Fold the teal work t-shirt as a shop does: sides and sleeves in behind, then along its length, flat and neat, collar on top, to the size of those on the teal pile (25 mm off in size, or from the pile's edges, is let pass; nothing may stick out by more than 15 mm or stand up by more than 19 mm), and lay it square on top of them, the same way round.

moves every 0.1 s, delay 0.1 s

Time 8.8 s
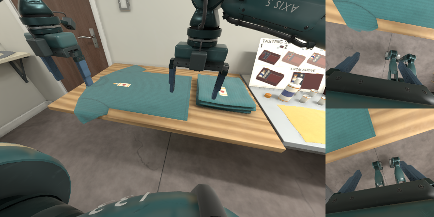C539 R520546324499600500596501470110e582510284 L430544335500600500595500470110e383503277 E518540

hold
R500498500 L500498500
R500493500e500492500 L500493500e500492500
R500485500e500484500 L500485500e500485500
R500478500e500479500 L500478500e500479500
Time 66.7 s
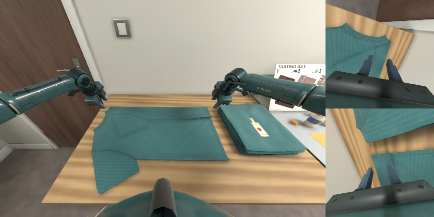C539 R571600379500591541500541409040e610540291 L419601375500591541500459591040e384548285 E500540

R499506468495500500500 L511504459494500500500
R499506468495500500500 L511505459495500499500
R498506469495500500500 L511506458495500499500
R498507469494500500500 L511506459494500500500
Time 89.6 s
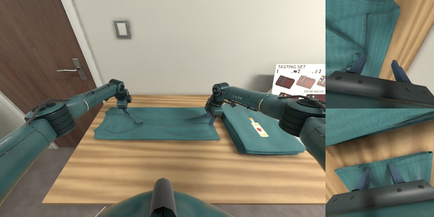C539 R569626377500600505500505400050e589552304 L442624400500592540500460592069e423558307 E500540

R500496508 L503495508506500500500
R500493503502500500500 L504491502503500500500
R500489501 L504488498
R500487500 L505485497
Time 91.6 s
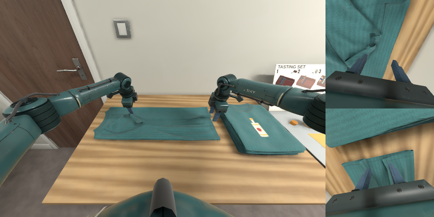C539 R569613370500600505500505400050e599544300 L454614387499595531500469595069e415553306 E500540

R500500500500500500503 L500500499500501500500
R498500498500497500500 L499500496499503500500e495496498
R496499496500493500505 L496500493499506501504
R494499494499489500500 L494499489498511502500
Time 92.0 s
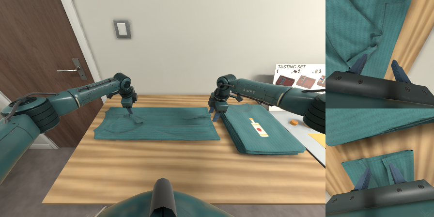C539 R568613370500600505503505400056e599544299 L454614386500595530502470595069e415552306 E500540

R491499492499486500504 L493500484497514503506
R490499491499484500500 L492500482496516503500
R491499491499484500504 L492501482496516503500
R491499491499484500500 L492500483496516503500
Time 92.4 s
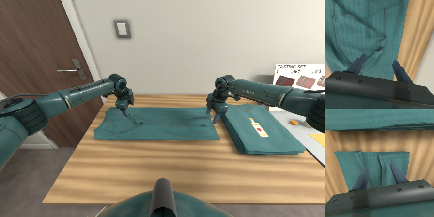C539 R565613366499600504524504403063e600544299 L450613379502597526524474594076e409551303 E500540

R491499491499484500503 L492501483496516503505
R490499490499484500500 L492500483496516503500
R491499490499484499504 L493500483496516503500
R491500491499484499500 L493500484496516504500
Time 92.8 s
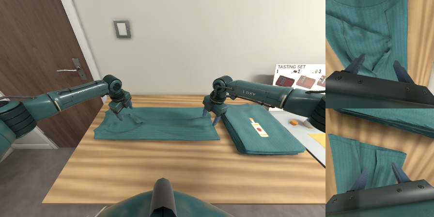C539 R560613362499600503549502413070e601544298 L447613371503598519549482585081e402551300 E500540

R492500491499484500504 L493501484496516504505e491495495
R492500490499483500500e501496499 L493501484496515503500e490495494
R492499490499484500504 L493500484496515503500e491496494
R491499490499484500500 L493500484496516503500
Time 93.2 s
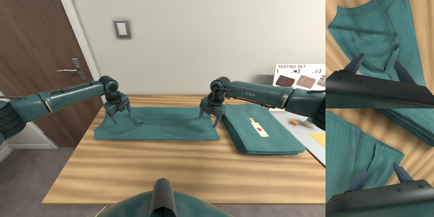C539 R557612358500600501567501426078e601543298 L444614365502599514566488574086e399550298 E500540

R492501490499484500504 L494500485496516503505
R493501490499484500500 L494501485497516503500
R492501490499484500504 L494501485497516502500
R492502490499484500500 L494503485497516501500
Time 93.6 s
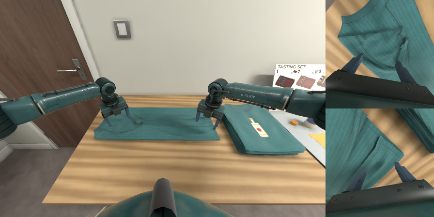C539 R554613353500600500584500446086e602543297 L441614358500600509584495554091e394549295 E500540

R492504489500483500504 L495504486497516501504
R493506489500483500500 L495506486498516501500
R493507490500484500504 L495508486498517501500
R493508490500484500500 L495510487497517501500
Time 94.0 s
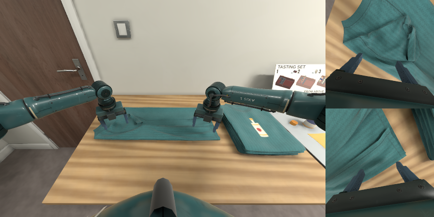C539 R551615349500600500594500466094e602543297 L439616352501600506594497535095e392549292 E500540

R493509489500484500504 L495511488497516501504
R494510489500484500500 L496511487498516501500e495499496
R494511490500484500500 L496510488498516500500
R495509492499487500500 L497508491498512500500
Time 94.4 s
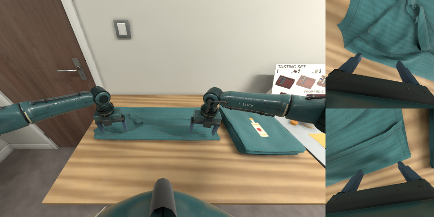C539 R548619344500600500600500492098e603545297 L437620346500600502600499508099e389550290 E500540

R496506494499491500500 L498506493498508500500
L499504496499505501500
hold
R500500500 L500500500500500500500
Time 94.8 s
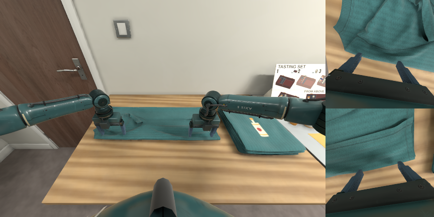C539 R547620343500600500600500500098e603546297 L437622344500600500600500500099e388550289 E500540

hold
hold
R500502500 L500502500
R500504500 L500504500
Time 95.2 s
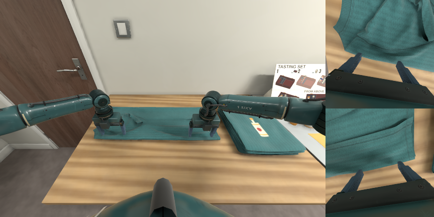C539 R547621343500600500600500500098e603546297 L437622344500600500600500500099e388550289 E500540

R500507500 L500507500
R500509501 L500509500
R500510501 L500510499
R500510501 L500510499
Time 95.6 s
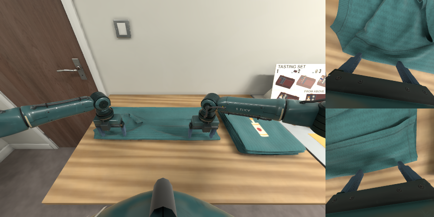C539 R547624343500600500600500500098e602547297 L437625344500600500600500500099e388551289 E500540

R500510501 L500510499
R500510501 L500509499
R500508501 L500507500
R500505500 L500506500
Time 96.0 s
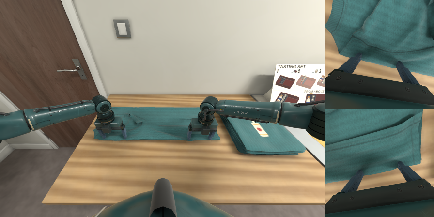C539 R547628343500600500600500500098e601549298 L437630344500600500600500500099e389554289 E500540

R500503500
hold
hold
R500503499 L500502498
R500503497500500500500 L500502497
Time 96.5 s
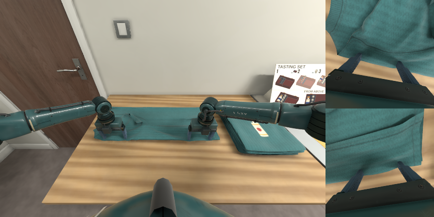C539 R546628344500600500600500500098e601550298 L437630344500600500600500500099e389554289 E500540

R500503495 L500503495
R500503492 L500502492
R501503491 L500502491
R501503491 L499503491
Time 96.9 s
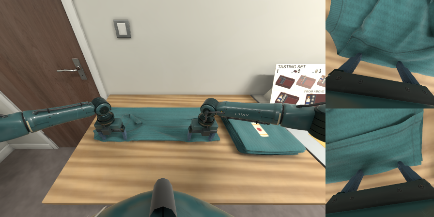C539 R546628341500600501600500500098e602549297 L437630341500600501600500500099e388554288 E500540

R501503491 L499503491
R500503490 L499503491
R501503491e502496499 L499503491
R501503491e502496499 L499503491
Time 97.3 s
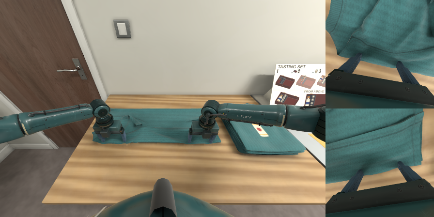C539 R546628338500600501600500500098e604549296 L437630338501600501600499500099e386554286 E500540

R501503493e502501498 L499503493
R500503494e502503498 L500503494
hold
hold
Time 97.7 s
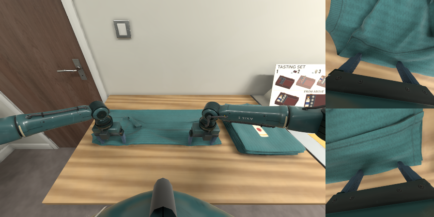C539 R546629337500600501600500500098e604549295 L437630337501600501600499500099e385554286 E500540

L499503498
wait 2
R501502495 L499503495
R501502490 L499503491
R500503486 L499503486
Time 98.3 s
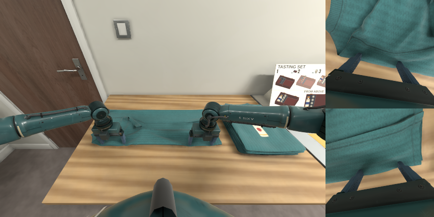C539 R547628335500600501600500500098e605549294 L437630335501600501600499500099e385554285 E500540

R500503482 L499503482
R500502480 L499503480
R501502479 L499503479
R501502480 L499503479
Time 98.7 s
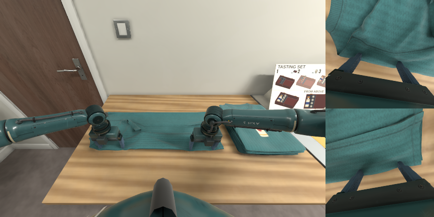C539 R546628329500600501600500500098e607549293 L437630329501600501600499500099e382553282 E500540

R501502480 L500503479
R500502480 L499503480499500501500
R500502480 L499503479e495498493
R500502480 L499503479e495497493
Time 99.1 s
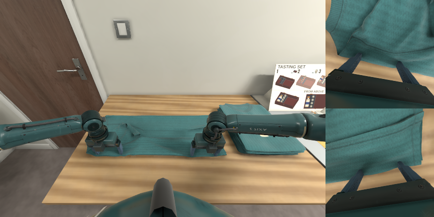C539 R546629320500600501600500500098e611549289 L437630320500600501600500500099e379553277 E500540

R501502480 L499503480
R501502480 L499503480
R501502480 L499503479
R501502480 L499503479
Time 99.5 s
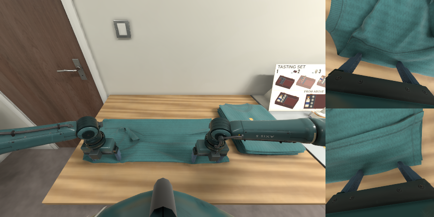C539 R546629313500600501600500500098e613549288 L437630314501600501600499500099e377552274 E500540

R500502479 L500503479
R500502479e504499496 L499503480
R501502480 L499503480
R501502480 L499503479
